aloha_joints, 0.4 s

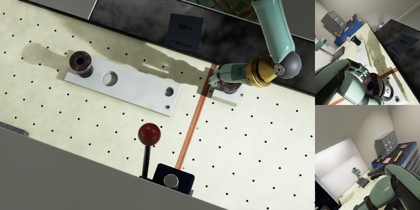R joints 158 18 77 114 82 45 -14, 339 113 439, 23 90 -36, 96 -28 -9, 81, tips 13 -10 103, 18 89 104, 3 90 105. L joints 115 49 -57 59 73 -81 -128, 292 502 85, -5 -3 -100, -87 49 3, 46, tips 15 -7 104, 19 -67 105, 3 -65 105. Torso joints 774. Camera 573 786 1182, -9 -27 -96, -91 42 -3
[2.014, 0.848, -0.994, 1.033, 1.268, -1.415, -2.227, 0.57, 0.015, -0.007, 0.104, 0.019, -0.067, 0.105, 0.003, -0.065, 0.105, 2.759, 0.317, 1.349, 1.992, 1.432, 0.781, -0.243, 1.00, 0.013, -0.010, 0.103, 0.018, 0.089, 0.104, 0.003, 0.090, 0.105, 0.774]

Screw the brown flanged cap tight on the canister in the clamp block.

[2.140, 0.738, -1.088, 1.383, 1.448, -1.260, -2.316, 0.76, 0.014, -0.001, 0.104, 0.018, -0.075, 0.105, 0.003, -0.075, 0.105, 2.764, 0.321, 1.353, 1.996, 1.438, 0.783, -0.245, 1.00, 0.013, -0.010, 0.103, 0.018, 0.089, 0.104, 0.003, 0.090, 0.105, 0.773]
